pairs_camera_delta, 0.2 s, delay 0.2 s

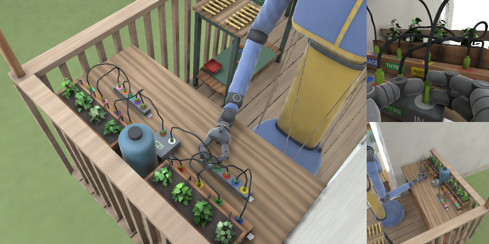R 119 174 1489, -39 77 -51, -92 -31 23, 5, tips 0 -18 158, 15 7 161, -15 13 159. Base. Camera 2195, 0 -58 -81

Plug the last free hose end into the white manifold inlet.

position x=+0 y=+0 z=+0 rotation rx=-0.2 ry=-0.3 rz=+0.2 grip=+3 thumb thumb_x=+0 thumb_y=-6 thumb_z=+11 index index_x=+0 index_y=+13 index_z=+10 middle middle_x=+0 middle_y=+12 middle_z=+12 | base forward=+0 left=+0 turn_left=+0.0
